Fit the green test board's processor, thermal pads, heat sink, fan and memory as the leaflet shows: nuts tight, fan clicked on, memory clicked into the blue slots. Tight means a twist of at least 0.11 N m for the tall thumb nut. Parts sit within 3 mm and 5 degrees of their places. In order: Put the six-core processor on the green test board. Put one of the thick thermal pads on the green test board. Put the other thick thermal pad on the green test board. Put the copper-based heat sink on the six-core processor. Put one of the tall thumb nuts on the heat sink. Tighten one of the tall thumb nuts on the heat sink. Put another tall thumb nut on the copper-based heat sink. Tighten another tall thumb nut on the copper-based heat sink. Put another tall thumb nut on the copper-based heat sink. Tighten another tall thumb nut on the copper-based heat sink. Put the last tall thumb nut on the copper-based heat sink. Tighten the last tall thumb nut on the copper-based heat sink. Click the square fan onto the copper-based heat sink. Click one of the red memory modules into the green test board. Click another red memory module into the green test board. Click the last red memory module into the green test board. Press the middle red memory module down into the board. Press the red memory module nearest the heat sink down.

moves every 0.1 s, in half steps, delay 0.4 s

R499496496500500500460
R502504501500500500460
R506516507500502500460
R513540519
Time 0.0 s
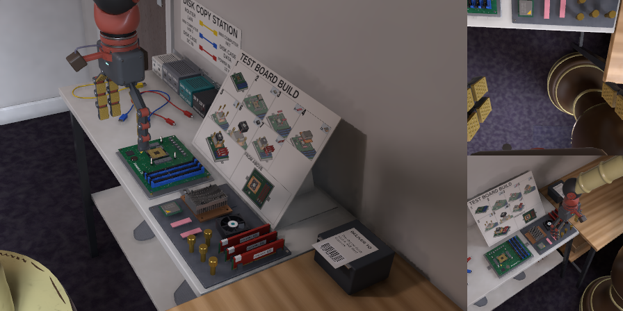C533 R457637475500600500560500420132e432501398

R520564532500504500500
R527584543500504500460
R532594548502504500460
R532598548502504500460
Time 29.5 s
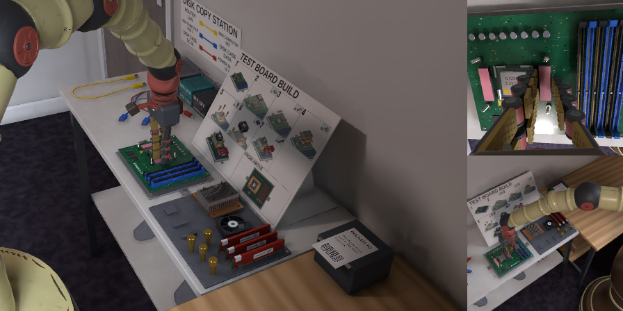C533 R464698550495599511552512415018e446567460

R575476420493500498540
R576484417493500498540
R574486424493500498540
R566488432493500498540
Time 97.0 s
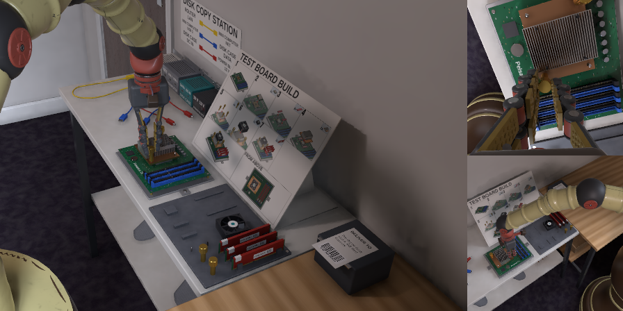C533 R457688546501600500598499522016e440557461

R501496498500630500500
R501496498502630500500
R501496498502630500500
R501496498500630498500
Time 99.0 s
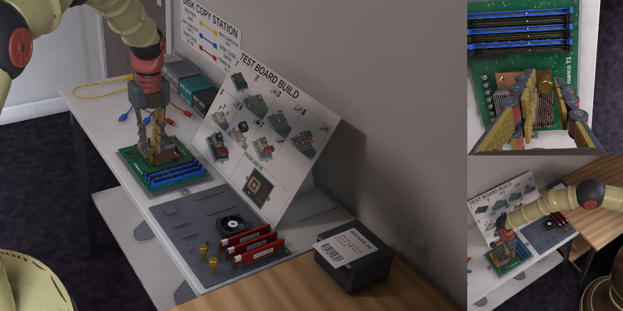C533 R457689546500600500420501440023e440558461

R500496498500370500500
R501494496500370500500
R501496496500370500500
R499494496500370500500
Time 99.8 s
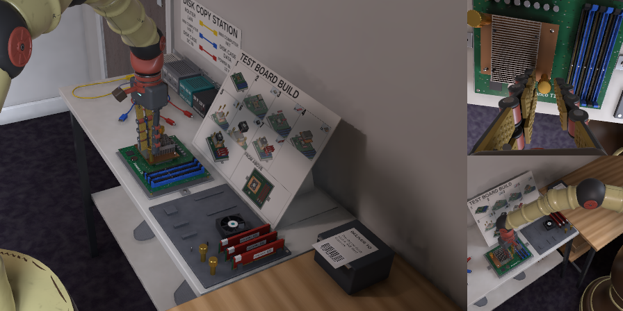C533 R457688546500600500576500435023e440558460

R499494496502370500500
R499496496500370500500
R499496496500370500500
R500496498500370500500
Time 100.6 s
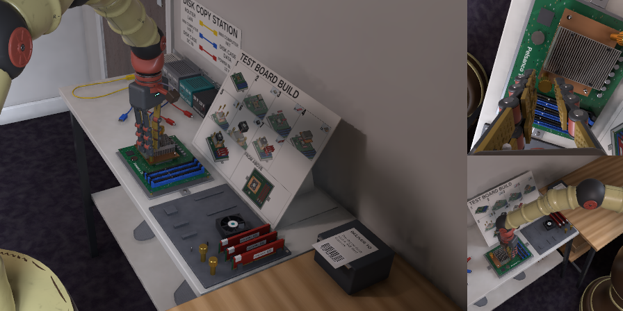C533 R457688546500600500547500588023e440558460

R499498496500420500500
hold
hold
hold
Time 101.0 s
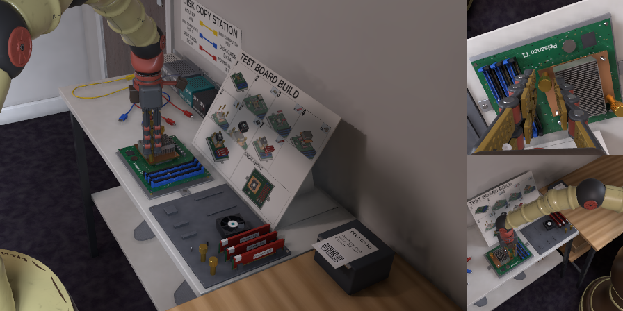C533 R457688546500600500461501592023e440558460

hold
hold
R499494496500550500500
R499494496500598500500
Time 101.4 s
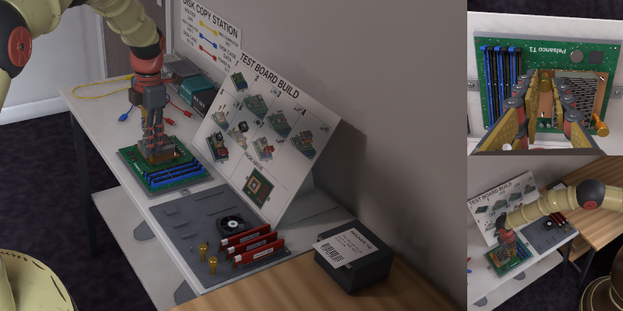C533 R457688546500600500440500580016e440558460

R499494496500626500500
R500494498500628500500
R500494498500628500500
R500494498500628500500
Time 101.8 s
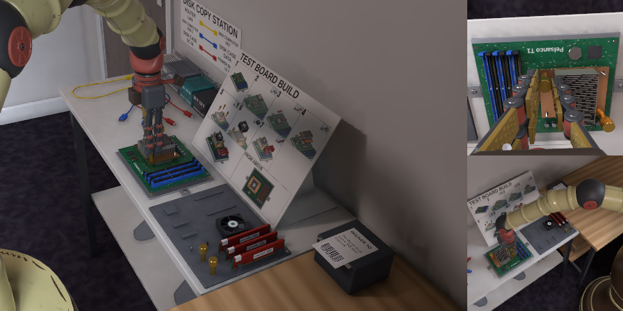C533 R457688546500600500457500590016e440558460

R500494498500628500500
R500494498500628500500
R500494498500628500500
R500494500502628500500
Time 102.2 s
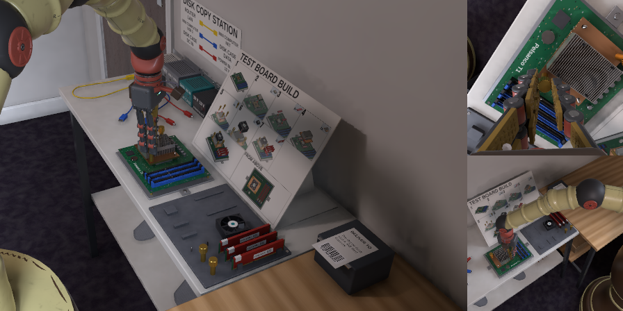C533 R457688546500600500542500591016e440558460

R500494500502628500500
R500494500502628500500
R500494500500628500500
R500494500500628500500
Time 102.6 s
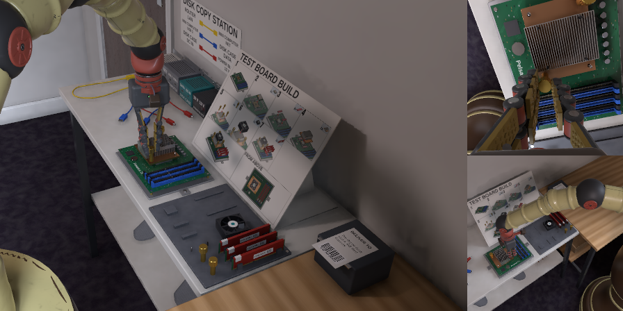C533 R457688546500600500597500525016e440558460

R500494500502628500500
R500494500501628498500
R502494500501628498500
R502494500502628500500
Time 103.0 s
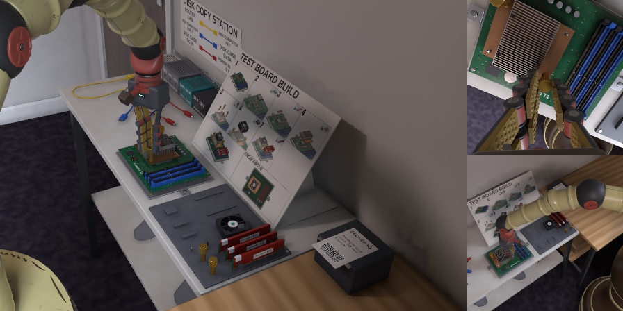C533 R457688546500600500581500441015e440558460

R502492500502628500500
R502492500502630500500
R502492500500628500500
R502492500500628500500
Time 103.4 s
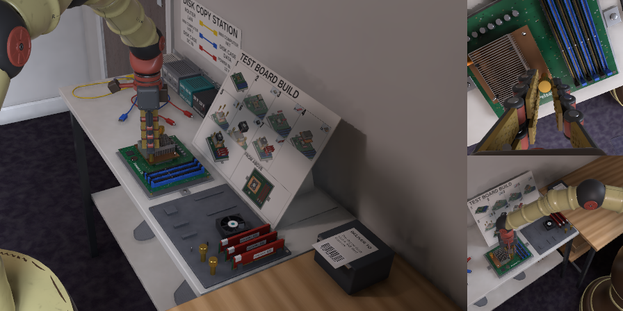C533 R457688546500600500505500400015e440558460

R501492498500628498500
R501492498501620498510
R501492498501580498507
hold
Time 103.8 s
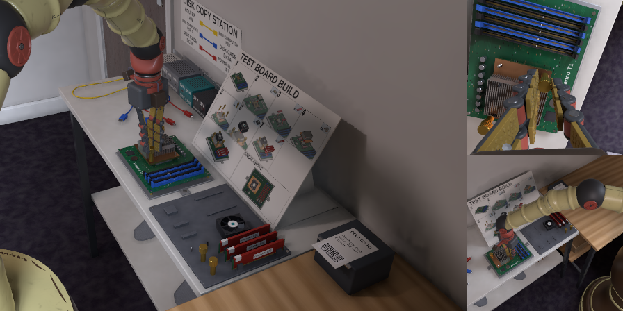C533 R457688546500600500426500433015e440558460

R501494498500506500500
R499500496498492500500
R499500496500450500500
R499496496500402500500
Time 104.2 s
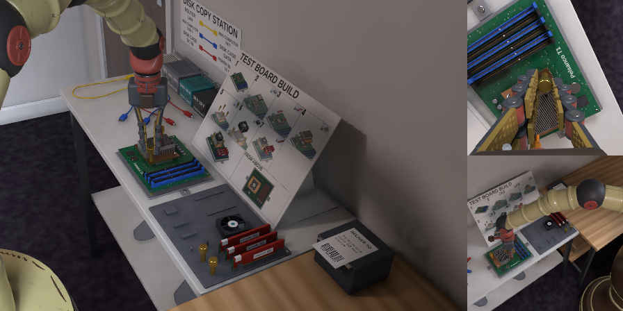C533 R457688546500600501400500495019e440558460

R499494496500376500500
R499494496500370500500
R499496496500370500500
R499496496500370500500
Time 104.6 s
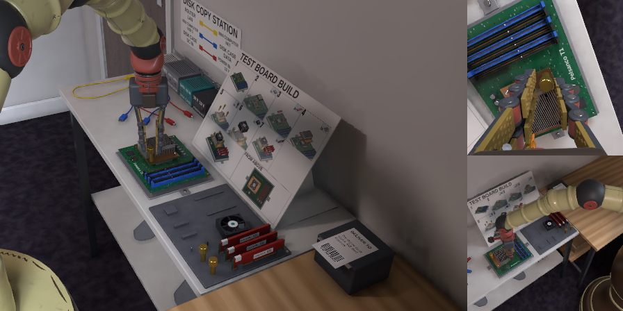C533 R457688546500600500403500475023e440558460

R500496498500370500500
R500496498500370502500
R500496498500370502500
R501496496500372500500
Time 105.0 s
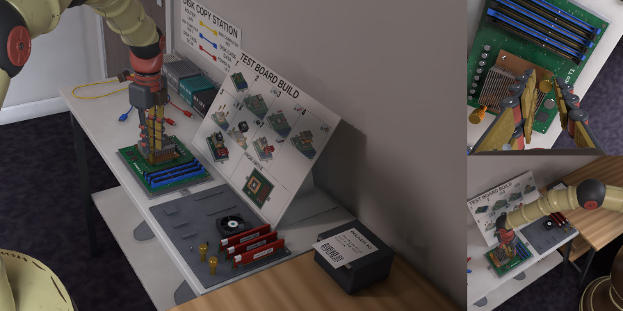C533 R457688546501600500459500409023e440558460

R501496496502372500500
R499494496502370500500
R499494496500370500500
R500496498500370500500
